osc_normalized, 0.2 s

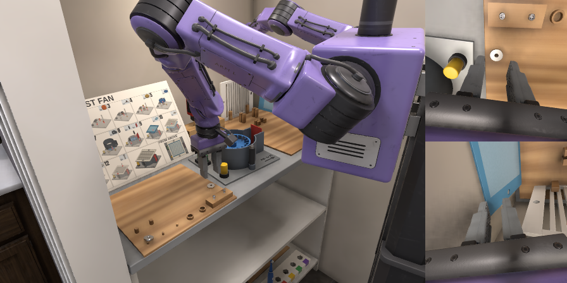R 553 -594 206, -10 -38 -92, 23 89 -40, 21. L 408 105 68, 1 0 -100, 40 92 0, 35. Base. Camera -16 702 522, 51 -74 -44, -84 -55 -5

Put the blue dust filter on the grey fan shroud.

[-0.007, -0.011, -0.023, 0.000, 0.000, 0.000, 0.56, 0.000, 0.000, 0.000, 0.000, 0.000, 0.000, 0.25, 0.000, 0.000, 0.000]
